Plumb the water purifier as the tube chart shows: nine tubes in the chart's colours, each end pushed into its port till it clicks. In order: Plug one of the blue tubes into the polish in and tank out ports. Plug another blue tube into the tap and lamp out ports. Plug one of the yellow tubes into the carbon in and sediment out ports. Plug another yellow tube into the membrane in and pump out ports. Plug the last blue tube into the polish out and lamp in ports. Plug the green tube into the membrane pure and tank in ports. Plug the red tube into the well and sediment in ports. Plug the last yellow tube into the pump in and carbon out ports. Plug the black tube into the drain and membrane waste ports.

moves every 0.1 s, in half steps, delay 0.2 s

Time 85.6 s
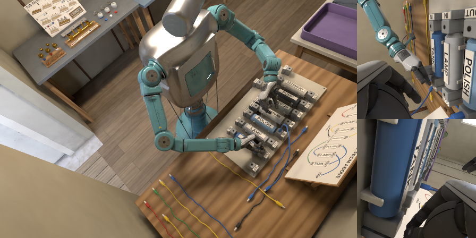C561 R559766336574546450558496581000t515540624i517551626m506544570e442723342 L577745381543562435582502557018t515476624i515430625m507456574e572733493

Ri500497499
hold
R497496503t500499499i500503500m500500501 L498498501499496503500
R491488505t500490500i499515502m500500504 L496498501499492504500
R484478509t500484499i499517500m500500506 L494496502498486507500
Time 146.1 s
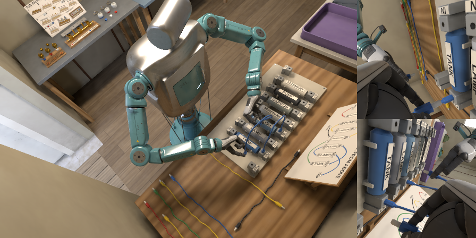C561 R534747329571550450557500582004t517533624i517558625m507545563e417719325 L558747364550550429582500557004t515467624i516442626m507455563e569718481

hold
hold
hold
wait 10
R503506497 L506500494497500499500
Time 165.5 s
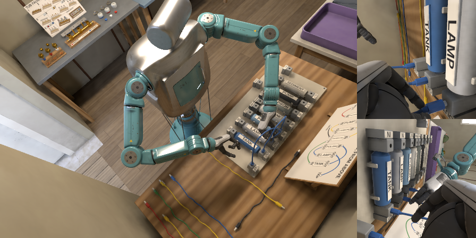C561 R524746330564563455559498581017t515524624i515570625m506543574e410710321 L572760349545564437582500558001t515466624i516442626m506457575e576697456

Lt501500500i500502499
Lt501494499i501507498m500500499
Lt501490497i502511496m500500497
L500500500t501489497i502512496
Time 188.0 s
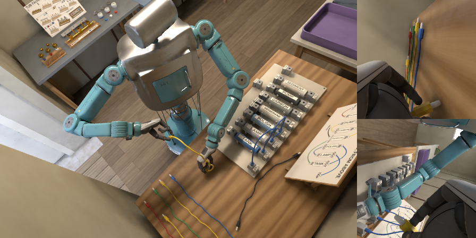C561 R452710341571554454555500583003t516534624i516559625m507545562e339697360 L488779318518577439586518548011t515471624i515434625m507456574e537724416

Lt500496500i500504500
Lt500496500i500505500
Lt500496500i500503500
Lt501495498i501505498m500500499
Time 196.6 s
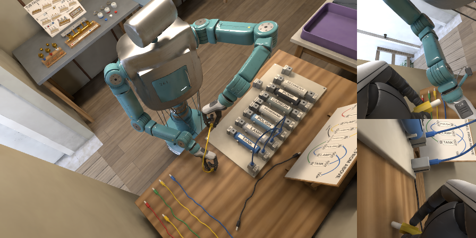C561 R494779319510577437596476487006t516531624i516561626m506543574e401746383 L499710350494589454599500487003t516465624i516440625m507455563e564666426

Rt500503499i501495498
Rt501510497i502489496m500500498
Rt501516494i502484493m501500497
Rt501517494i502485494
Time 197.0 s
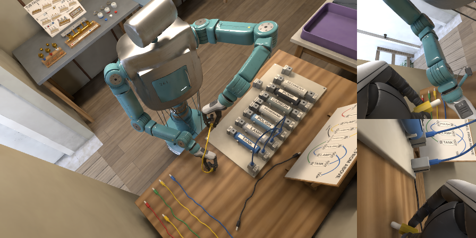C561 R494779319510577437596476487004t516531625i516558626m506543574e401746383 L499710350494589454599500487003t516465624i516440625m507455563e564666426

R496494499498498501500t501518494i503484493m500500497 L508504504496498499500
R491486497496494501500i503484494m500500497 L520508508494496500500
R488472496492486503500m500500497 L539516515489494499500
R491460497487480504500m500500497 L557524519483490499500
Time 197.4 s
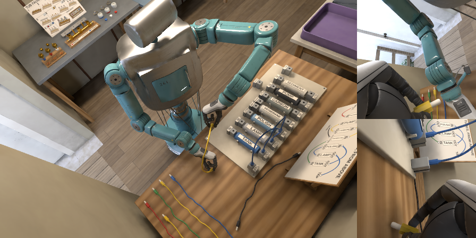C561 R493779319511577437596476487003t515533624i516557625m507543571e400746383 L500710350494588453599500488003t516465624i516440625m507455563e565666427

R499454504483474506500 L569534523478486499500e535524581
R513452515481472506500t502516495m500500497 L575544523476484497500e530526585
R528452522481470506500 L574552520476484497500e522530579
R542450530481470506500t503516495m500500497 L571558516474484498500
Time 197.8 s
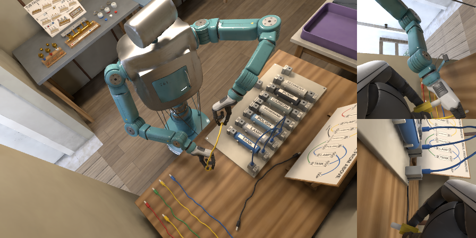C561 R492770319519570431598479506002t515533624i516558626m506544567e393744376 L513716355500581441600498497003t516465624i516440625m507455563e571671439

R547456535481470506500 L566566514474484498500
R549458534481468506500 L565570510476484497500
R549456532481468506500m500501499e523474461 L563570506476484497500
R547456533481470506500 L561570507474484498500
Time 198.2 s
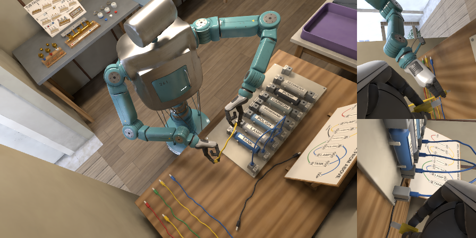C561 R500760325530562427595486527003t516533624i516558626m507544564e394739369 L527727357507570429600497508003t516465624i516440625m507455563e575678455

R544458532483472506500 L556564509477484499500
R538464525485476505500 L551552506480486498500
R525476519491484503500 L535538503487490498500
R516486511494490502500 L522526503493494498500t501485495
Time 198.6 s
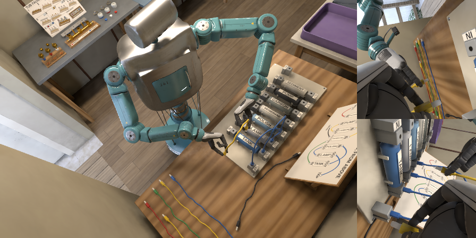C561 R511751332543553427587496549003t516533624i516558626m507545563e399732361 L540741358517556419598499520003t516465624i516440625m507455563e575688465

R508492506 L511512501496498499500
hold
hold
L498500501
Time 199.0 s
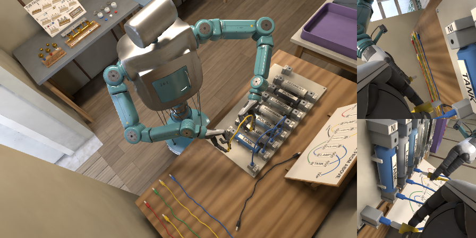C561 R515747335549550428583500556003t516533624i516558626m507545563e402729358 L546747358521550416597500525003t516465624i516440625m507455563e573695469

hold
hold
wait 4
B500502502
B501509508
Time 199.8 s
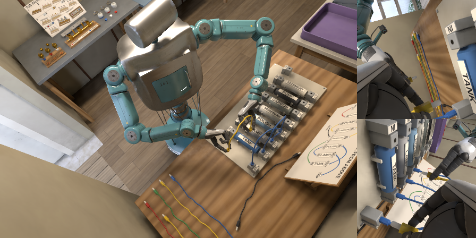C561 R515747335549550429583500556003t516533624i516558626m507545563e402729358 L546747358521550416597500525003t516465624i516440625m507455563e573695469

B502521518
B503534528
B503545538
B503554545
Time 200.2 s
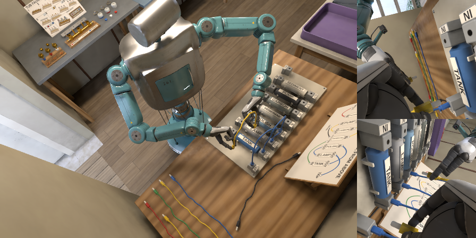C561 R525747340552550431580500559003t516533624i516558626m507545563e408729358 L555747364525550417596500529003t516465624i516440625m507455563e577695474

B503559549
B503561551
Lt500485495 B503559550
B503555547
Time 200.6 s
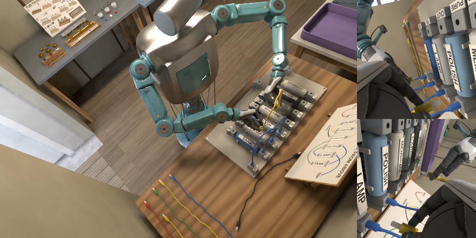C561 R558747359560550437573500569003t516533624i516558626m507545563e442729364 L584747388535550420592500540003t516465624i516440625m507455563e593695501

B503549542
B502540534
R497500499 B502528524
B501515513
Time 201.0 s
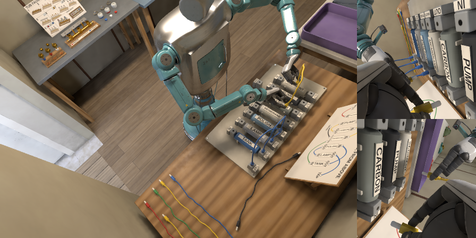C561 R593747388568550447562500579003t516533624i516558626m507545563e478729375 L615747420546550426585500553003t515465624i516440625m507455563e607695533

R494500496501498497500
hold
hold
hold
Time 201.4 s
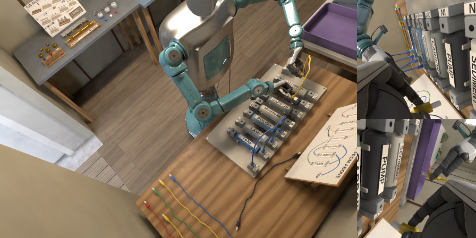C561 R603747398571550450558499582003t516533624i516558626m507545563e489729380 L624747431549550429582500557003t515465624i516440625m507455563e611695544

hold
hold
hold
hold
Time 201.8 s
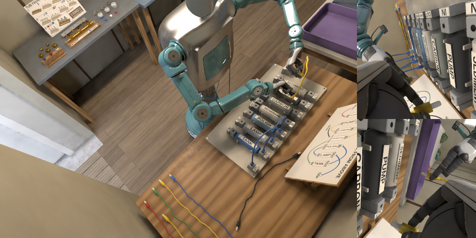C561 R603747398571550451557499582003t516533624i516558626m507545563e488729380 L624747431549550429582500557003t515465624i516440625m507455563e611695544

hold
hold
hold
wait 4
R503506497 L506500494
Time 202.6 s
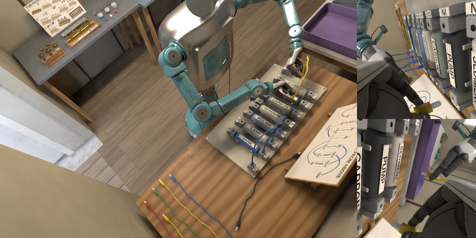C561 R603747398571550451557499582003t516533624i516558626m507545563e488729380 L624747431549550429582500557003t515465624i516440625m507455563e611695544

R508512493499500498500 L515502487499500503500
R515522487499500496500 L526506477497500503500
R522530482497500497500 L532510470497500503500
R527536478497500497500 L532514470
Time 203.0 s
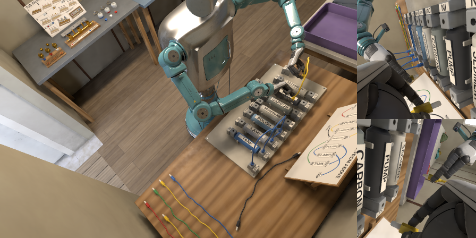C561 R604748397572549450557499582003t516533624i516558626m507545563e489729380 L625747429549550428582501557003t515465624i516440625m507455563e611696542

R526536477499500496500 L528518476499498503500
R522532478 L518516484
R518526484499500498500 L509512491500500500500
R511516488 L505506496
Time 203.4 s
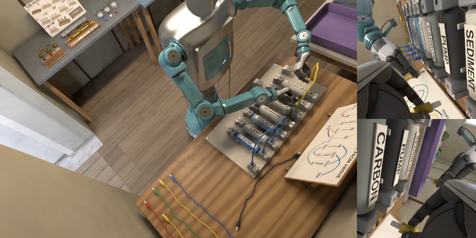C561 R610756392573547450557499582003t516533624i516558626m507545563e491729381 L632750423548550428582504557003t515465624i516440625m507455563e611702536

R506508494 L502502499
hold
R500502500
hold
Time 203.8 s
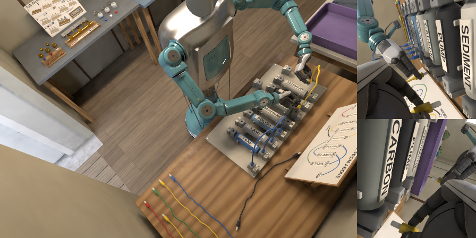C561 R612759390573546449558499582003t516533624i516558626m507545563e494728382 L633751422548550428582504557003t515465624i516440625m507455563e611704534

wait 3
R497500499
hold
hold
Lt503485495
hold
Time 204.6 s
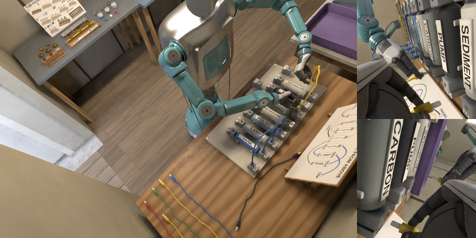C561 R612759390573546449558499582003t516533624i516558626m507545563e494728382 L633751422548550428582504557003t515465624i516440625m507455563e611704534

hold
hold
Rt502517495
hold
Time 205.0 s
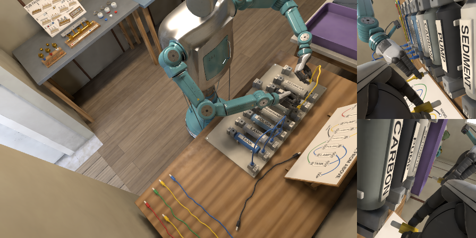C561 R612759390573546449557499582003t516533624i516558626m507545563e494728382 L633751422548550428582504557003t516465624i516440625m507455563e611704534

hold
hold
hold
hold
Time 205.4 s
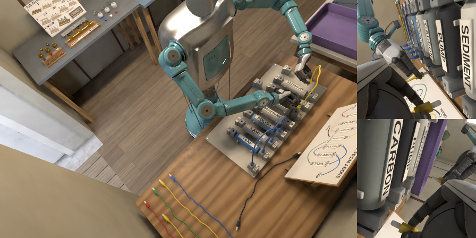C561 R612759390573546449557499582003t517534624i516558626m507545563e494728382 L633751422548550428582504557003t516465624i516440625m507455563e611704534

R501508502497500499500
R501514502497500497500
R501516502
R502514499
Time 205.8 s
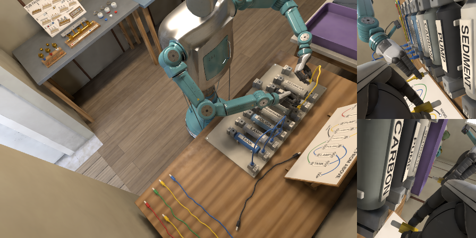C561 R612760390573545449557499582003t517534624i516558626m507545563e494728382 L633751422548550428582504557003t516465624i516440625m507455563e611704534

R500514500
R498512501
R497512499
R497514499
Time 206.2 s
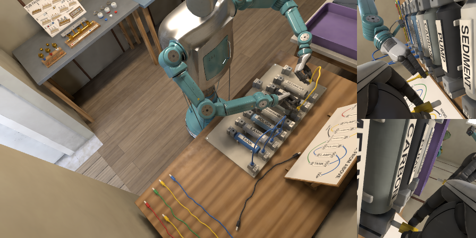C561 R612763390574544449557499582003t517534624i516558626m507545563e494729384 L633751422548550428582504557003t516465624i516440625m507455563e611704534

R497516499 Lt501485495
R497516499
R497514497
hold
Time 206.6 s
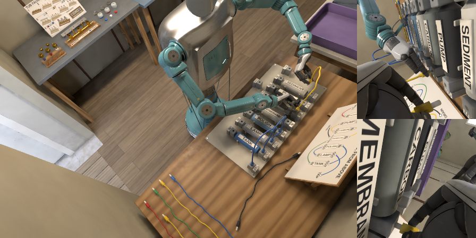C561 R612765390574544449557499582003t515534624i516558626m507545563e493730384 L633751422548549428582504557003t516465624i516440625m507455563e611704534

hold
hold
R499506498t503512496i502487495
R499502498t501504499i500495499
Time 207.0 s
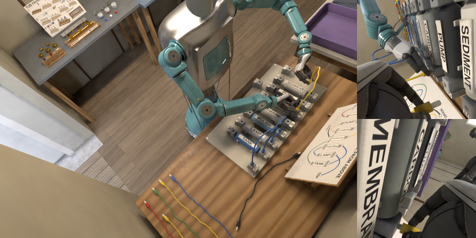C561 R611765390574544449557499582003t515534624i516558626m507545563e493730384 L633751422548550428582504557003t515465624i516440625m507455563e611704534

R500498500t500499500i500501500
R502492499502500506500t500499500i500501500
R505482496509500514500t500498500i500502500
R507474496516500522500t500498500i500502500
R507474496517500526500t500496500i500504500
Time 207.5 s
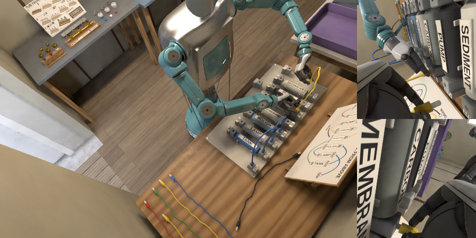C561 R612765390572547450557499582006t515532625i516560626m507545563e494729384 L633751422548550428582504557003t515465624i516440625m507455563e611704534

R505478496515500525500t500497500
R504486499t500499500m500499504
Rt500501500
R498500501501500502500m500498505
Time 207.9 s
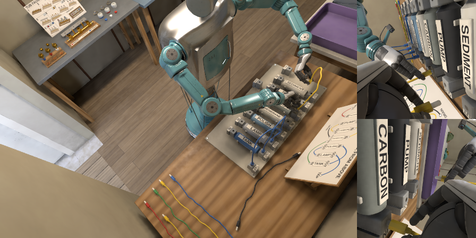C561 R613760389563563455558500582011t515528625i516564626m507545563e500718378 L633751422548550428582504557003t515465624i516440625m507455563e611704534

Rm500500506
hold
Rt500503500i500495500m500501505
Rt500505500i500493500
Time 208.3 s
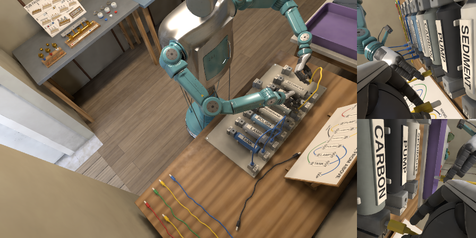C561 R612760390563564456558500582009t515529625i516565626m507543569e501716377 L633751422548550428582504557003t515465624i516440625m507455563e611704534

Rt499505500i500492499
Rt500505500i501492499
Rt500505500i501493500
Rt500505500
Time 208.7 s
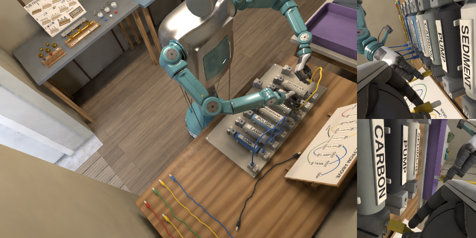C561 R612760389563564456558500582001t515534625i516557626m507544574e501716377 L633751422548550428582504557003t515465624i516440625m507455563e611704534

Rt500504499
Rt500509497i501491497m500500499
Rt501510497m500500497
Ri502491497
Rm500500497
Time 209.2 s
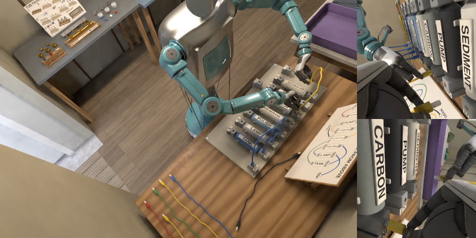C561 R612760390563564456557500582000t515536625i516554626m507544574e501716377 L633751422548550428582504557003t515465624i516440625m507455563e611704534

R499504498m500500497
R499508498i501491497m500500497
R497514499
R495522497
R494528496
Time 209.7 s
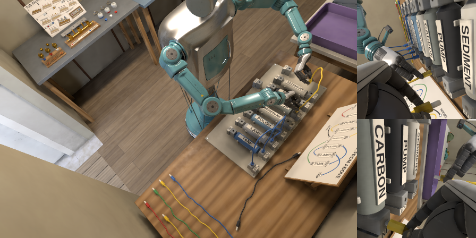C561 R612760389563564456557500582000t515537625i517554626m507544568e500716377 L633751422548549428582504557003t515465624i516440625m507455563e611704534

R492530494
R492534494501500504500t504510497i502489496m500500498
R491536492t504511497i502488496
R493536492t504512496i502487495m500500497
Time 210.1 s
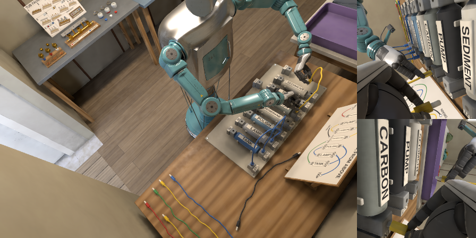C561 R612761390564563456557499582000t512537624i516554626m507544568e500717377 L633751422548549428582504557003t515465624i516440625m507455563e611704534

R493536492t504510497i502487496m500501498
R493536492t504507498i502490497
Rm500500501
R497528491
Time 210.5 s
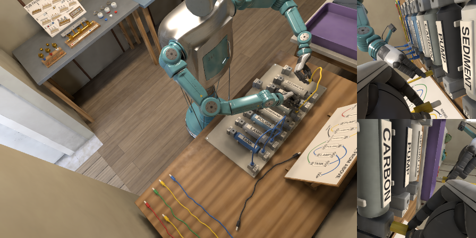C561 R612762390565562457557498582000t511539624i516555627m507544565e499718377 L633751422548549428582504557003t515465624i516440625m507455563e611704534

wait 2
R497526491t504508498m500500501
R497522491t504503499i501497499m500500503 L503502497
R498518494499502504500t503494500i499507500m500500506 L506506494
R497512497499500503500t503488500i499515500m499500506 L511510488
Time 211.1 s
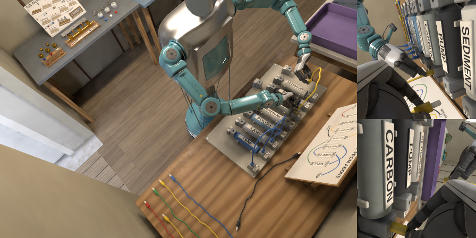C561 R611763390565563457557498582000t512538624i516554626m507544566e499718377 L633751422548549428582504557003t515465624i516440625m507455563e611704534

R494502502500500500500t502487500i499518499m499500505 L516518480499500498500
R491490509i500514498m500500502 L521524474
R478476522i500505499m500500501 L522528476501500497500
R463470527t500499500i500499500 L521526480e492528471
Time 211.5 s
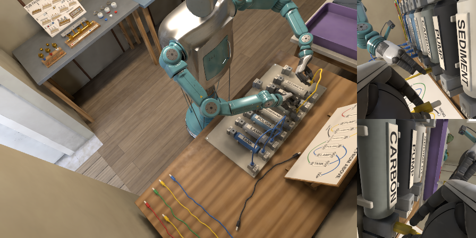C561 R611764390564563456557500582009t515530624i515563626m506544572e498719377 L634753421548549428582504557003t515465624i516440625m507455563e611706532

R453462530 L513520487
R447456530 L508514493
R448450526 L505506496
R453450518
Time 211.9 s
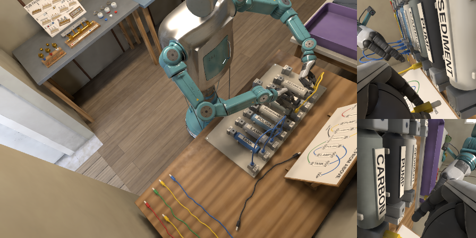C561 R603757395564563456557499582018t515524624i516571625m506544574e492722375 L639759416549549428582502557003t515465624i516440625m507455563e610712526

R467462509
R480474503
hold
R498496501
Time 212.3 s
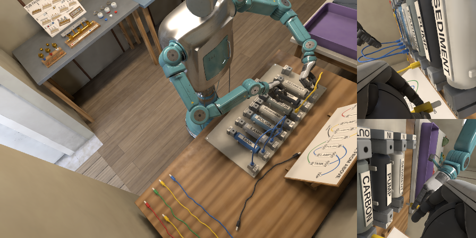C561 R594747399564563456557499582018t515524624i516570625m506544574e485722372 L639759415549549428582502557003t515465624i516440625m507455563e610713525

hold
hold
R500500500499500498500
hold
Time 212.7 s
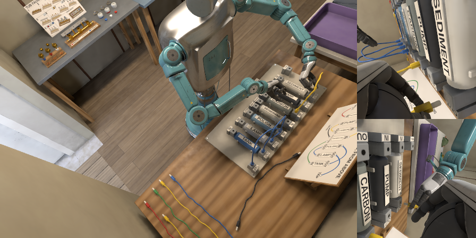C561 R592745399564563456557499582018t515524624i516570625m506544574e484722371 L639759415549549428582502557003t515465624i516440625m507455563e610713525

hold
hold
hold
hold
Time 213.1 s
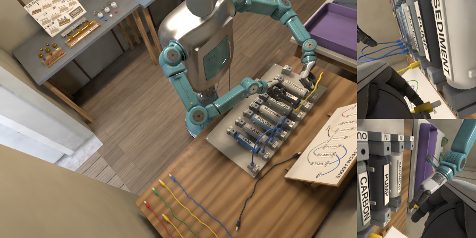C561 R592745399565562456557499582018t515524624i516570625m506544574e484722371 L639759415549549428582502557003t515465624i516440625m507455563e610713525

hold
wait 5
L498506501504500501500
L496512499506500500500
L496514499
